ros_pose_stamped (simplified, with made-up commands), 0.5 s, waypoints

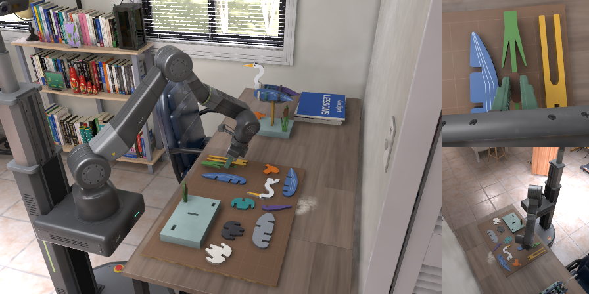R 405 409 48, -39 6 -92, 0 100 6, 14. Base. Camera 835 -877 952, -29 81 -52, 95 32 -3
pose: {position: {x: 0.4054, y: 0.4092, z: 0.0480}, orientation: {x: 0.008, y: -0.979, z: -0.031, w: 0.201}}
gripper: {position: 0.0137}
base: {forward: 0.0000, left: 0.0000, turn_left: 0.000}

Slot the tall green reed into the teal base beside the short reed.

pose: {position: {x: 0.4164, y: 0.3422, z: 0.1214}, orientation: {x: -0.028, y: -0.978, z: -0.205, w: -0.029}}
gripper: {position: 0.0000}
